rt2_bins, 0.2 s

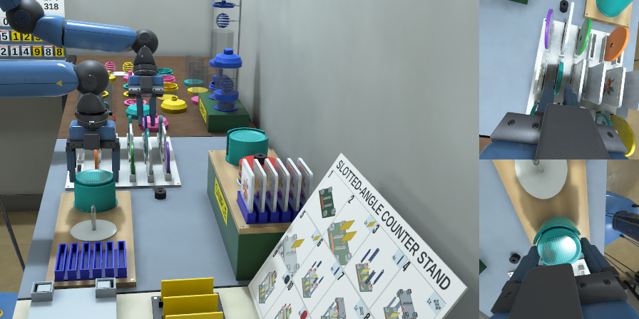R 410 -227 73, 0 0 -100, -100 5 0, 84. L 541 82 98, 0 -50 -87, -100 0 0, 22. Base. Camera 463 -1539 630, 19 91 -37, 98 -19 5

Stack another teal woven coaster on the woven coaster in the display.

0 129 128 110 128 128 128 55 128 128 113 128 128 128 196 128 128 128
